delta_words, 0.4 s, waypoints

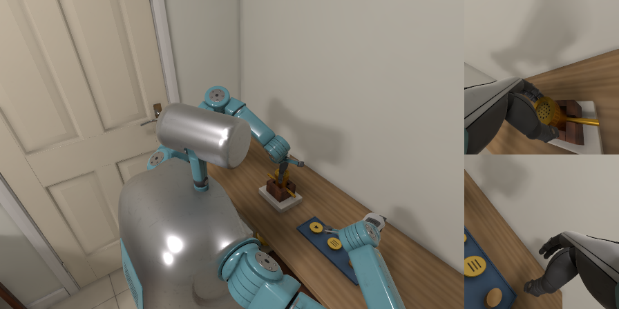R 402 709 524, 28 94 17, 66 -32 68, 65, tips 15 7 125, 21 87 125, 4 86 125. L 182 721 844, 0 100 0, -30 0 -95, 64, tips 15 -7 124, 21 -86 125, 4 -86 126. Base. Camera 1676, -2 59 81, 100 3 0

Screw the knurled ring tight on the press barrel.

R right 0 tipaway 0t500500500i500500500m500499500 L left 1 away 1 ccw 54 close 1t501500500i500501500m500500500 B500500500
